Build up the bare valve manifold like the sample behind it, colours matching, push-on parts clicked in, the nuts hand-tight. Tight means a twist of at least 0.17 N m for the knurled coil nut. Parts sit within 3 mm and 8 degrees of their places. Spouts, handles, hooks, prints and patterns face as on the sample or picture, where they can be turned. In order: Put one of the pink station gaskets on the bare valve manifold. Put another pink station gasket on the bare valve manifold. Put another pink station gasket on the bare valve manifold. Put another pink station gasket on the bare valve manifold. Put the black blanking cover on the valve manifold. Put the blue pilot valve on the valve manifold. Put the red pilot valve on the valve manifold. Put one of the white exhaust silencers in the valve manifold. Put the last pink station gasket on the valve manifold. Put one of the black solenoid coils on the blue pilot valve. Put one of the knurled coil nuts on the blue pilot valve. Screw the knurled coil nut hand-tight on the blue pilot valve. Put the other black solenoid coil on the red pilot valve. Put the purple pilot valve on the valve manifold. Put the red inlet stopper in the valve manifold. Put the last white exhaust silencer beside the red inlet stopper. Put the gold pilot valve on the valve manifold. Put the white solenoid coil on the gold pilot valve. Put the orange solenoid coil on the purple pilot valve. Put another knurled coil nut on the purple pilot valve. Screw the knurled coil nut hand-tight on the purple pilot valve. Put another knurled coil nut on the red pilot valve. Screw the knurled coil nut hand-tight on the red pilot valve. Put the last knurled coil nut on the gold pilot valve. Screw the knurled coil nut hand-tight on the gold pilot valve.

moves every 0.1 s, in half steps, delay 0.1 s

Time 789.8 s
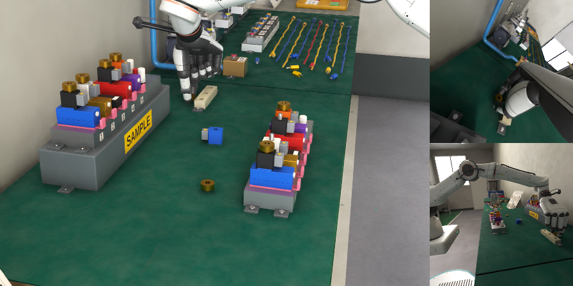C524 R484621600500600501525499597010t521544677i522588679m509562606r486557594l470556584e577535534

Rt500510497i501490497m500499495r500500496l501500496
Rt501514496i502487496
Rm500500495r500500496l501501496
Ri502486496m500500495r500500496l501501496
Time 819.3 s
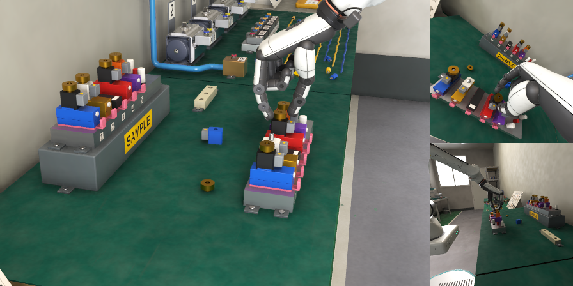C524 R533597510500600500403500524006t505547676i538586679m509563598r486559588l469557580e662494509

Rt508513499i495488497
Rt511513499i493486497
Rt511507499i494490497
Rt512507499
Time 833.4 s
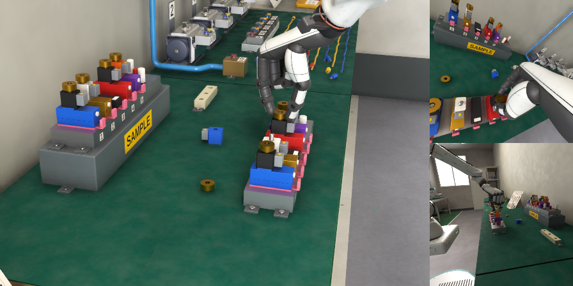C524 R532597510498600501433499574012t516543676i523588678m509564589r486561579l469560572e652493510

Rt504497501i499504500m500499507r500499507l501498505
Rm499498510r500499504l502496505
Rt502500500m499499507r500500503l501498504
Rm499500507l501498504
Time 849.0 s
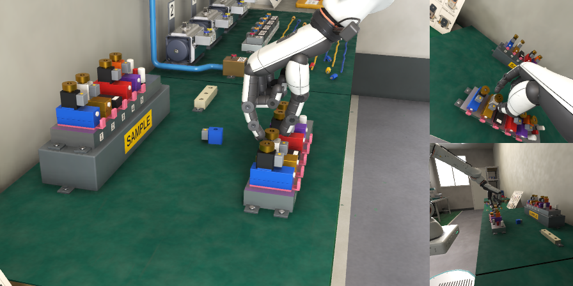C524 R527596484500600499403500524006t504547677i538586678m509563600r486558588l469557579e652493510

Rt511513498i494486496
Rt512508499i495491497
Ri495492497
Rt512507499i495492497
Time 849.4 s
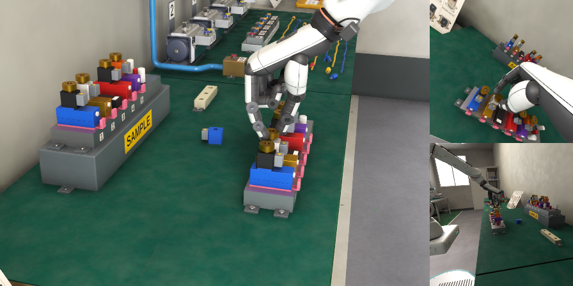C524 R527596484500600499403500524000t506553676i537580678m509563600r486558588l469557579e652493510

Rt512508498i494492497
Rt513509497i493491496
Rt514510497i493490496
Rt513511496i493489495
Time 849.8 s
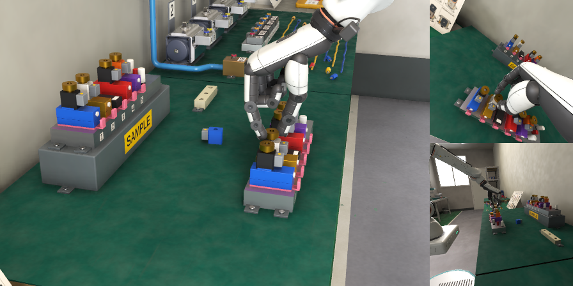C524 R526596484500600499403500524003t511549677i532584679m509563600r486558588l469557579e652493510

Rt513513496i495488496
Ri497487496
Rt504500499i497501499
Rt502497499i498503499
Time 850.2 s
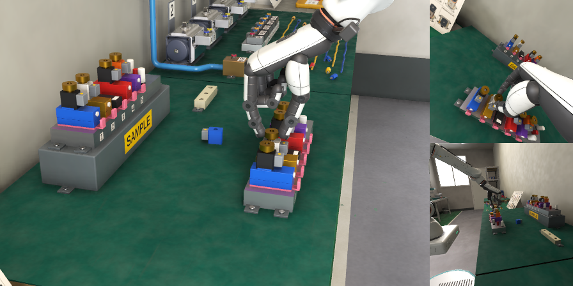C524 R526596484500600499403500524009t520545677i523587679m509563600r486558588l469557579e652493510

Rt501496499i499504499
Rt497497500i504502500
Rt490500500i511499500
Rt484505500i515495500
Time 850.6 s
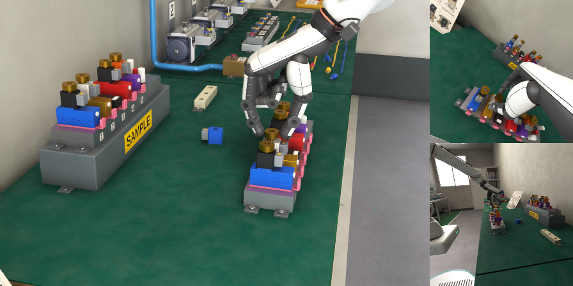C524 R527596484500600499403500524014t521542676i523591678m510563600r486558588l469557579e652493510

Rt484509500i514492500
Rt492510500i507492500
Rt502511500i500490499
Rt509513498i494487497
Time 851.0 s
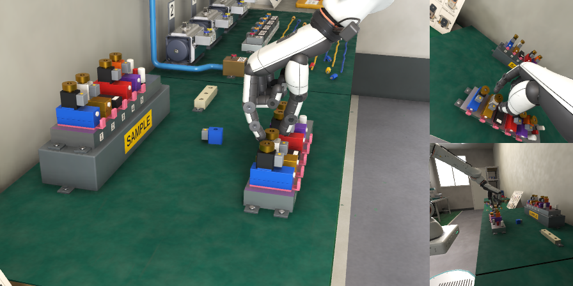C524 R527596484500600499403500524004t503549677i540584678m509563600r486558588l469557579e652493510

Rt511513498i494487496
Rt512508499i495491497
Ri494491497
Rt513508498
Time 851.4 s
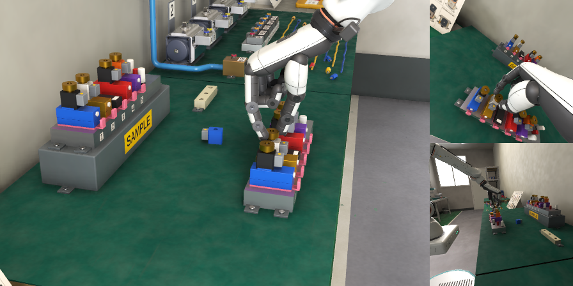C524 R527596484500600499403500524000t506553677i537580679m509563600r486558588l469557579e652493510

Rt514509497i493491496
Rt514510496i493490495
Rt514512496i493489495
Rt512513496i494488496
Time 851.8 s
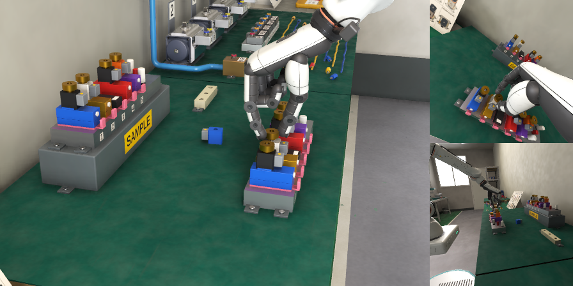C524 R527596484500600499403500524006t513547677i531585679m509563600r486558588l469557579e652493510

Rt510514496i496487496
hold
Rt501498499i498502499
Rt499495499i499505499
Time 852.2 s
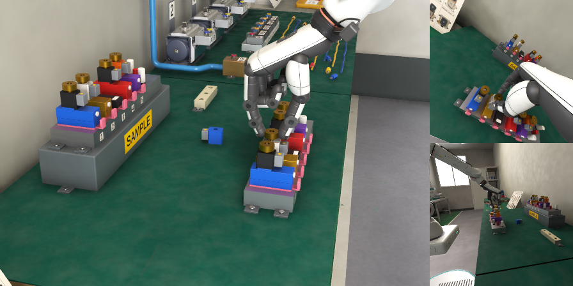C524 R527596484500600499403500524008t522546677i523587679m509563600r486558588l469557579e652493510

Rt497495500i501504500
Rt492498500i508502500
Rt486503500i514497500
R501500502t483508500i516493500
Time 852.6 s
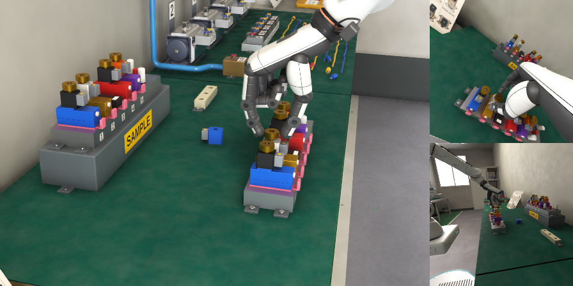C524 R527596484500600499403500524015t519541677i524591678m510563600r486558588l469557579e652493510

Rt488509500i510492500
Rt497511499i502490499
Rt507513499i496488498
Rt511513498i494486496
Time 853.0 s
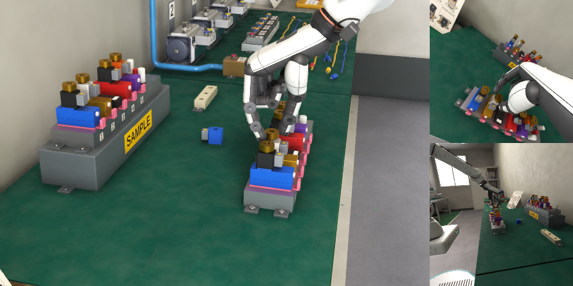C524 R527596484500600499403500524001t503550677i539582678m509563600r486558588l469557579e652493510

Rt512508499i495491497
Ri495492497
Rt512507499i494492497
Rt513508498i494492496
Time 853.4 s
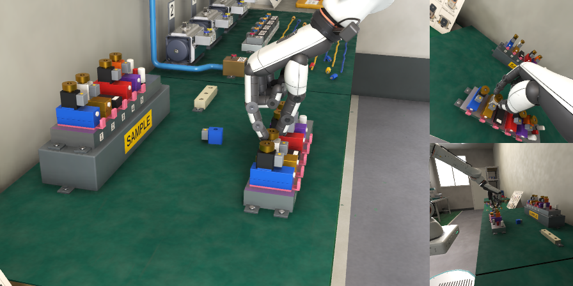C524 R527596484500600499403500524000t507552677i536580679m509563600r486558588l469557579e652493510

Rt513509497i493491496
Rt514510496i493490495
Rt513511496i493489496
Rt513513496i495488496
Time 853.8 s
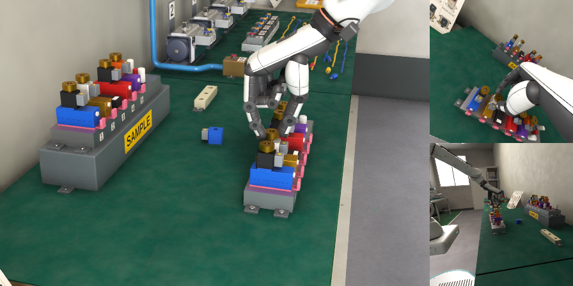C524 R526596484500600499403500524006t513547677i529585679m509563600r486558588l469557579e652493510

Ri497487496
Rt504500500i497501500
Rt502497499i499504499
Rt500496499
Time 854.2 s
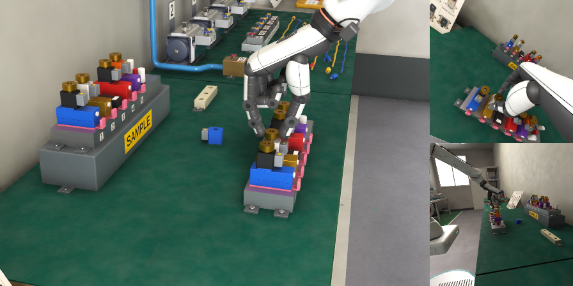C524 R527596484500600499403500524010t521545677i522588679m510563600r486558588l469557579e652493510

Rt495498499i505502499
Rt488501500i511498500
Rt484506500i516494501
Rt486509500i514492500
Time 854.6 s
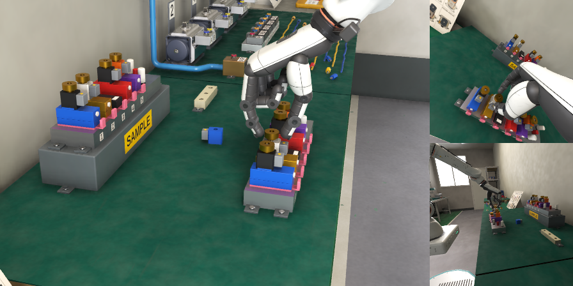C524 R527596484500600499403500524014t518541676i525591678m510563600r486558588l469557579e652493510

Rt494510500i506491500
Rt504512499i498489498
Rt510513499i493487497
Rt512509499i494490497
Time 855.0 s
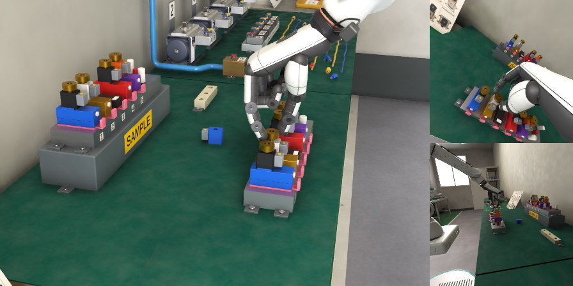C524 R527596484500600499403500524000t504552677i539581678m509563600r486558588l469557579e652493510

Rt512508499
Rt512509498i495491496
Rt512509498i494491496
Rt512510497i493491496
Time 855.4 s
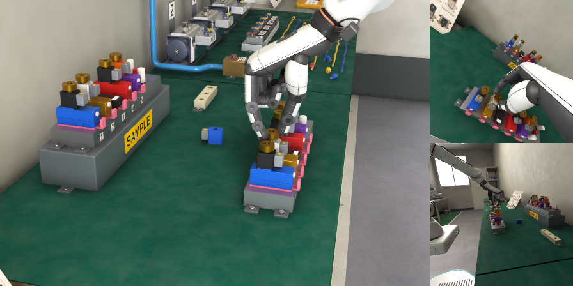C524 R527596484500600499403500524001t508550677i536582679m509563600r486558588l469557579e652493510

Rt512510497i493490496
Rt512512496i494489496
Rt511513495i494488495
Rt510514495
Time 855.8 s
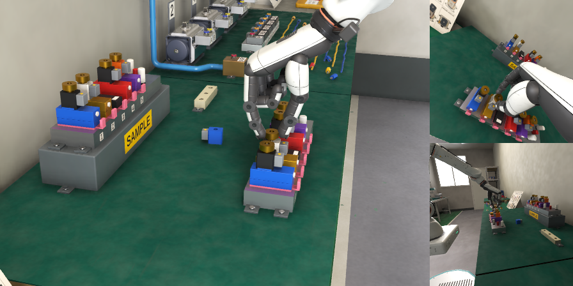C524 R526596484500600499403500524007t516547677i528586679m509563600r486558588l469557579e652493510

Rt503499499i496501499
Rt501497500i499503500
Rt500495500i500505500
Rt498497500i503503500
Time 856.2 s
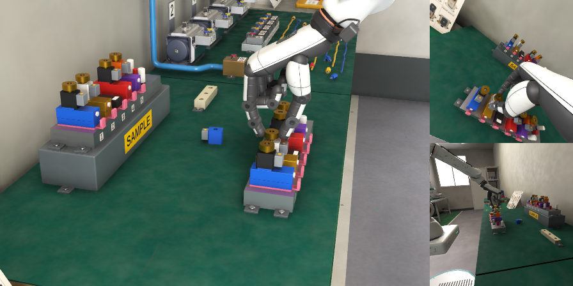C524 R527596484500600499403500524010t521544677i522588678m510563600r486558588l469557579e652493510

Rt491499500i509500500
Rt485505500i514496500
R501500502t483508500i515492500
Rt490509500i509492500
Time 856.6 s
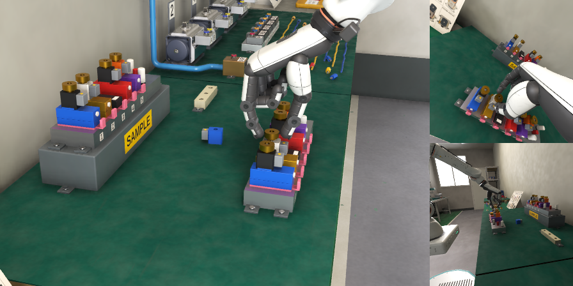C524 R527596484500600499403500524013t513542677i531590679m509563600r486558588l469557579e652493510

Rt500511499i501490499
Rt508513498i494487497
Rt510513498i493487496
Rt511508499i495491497
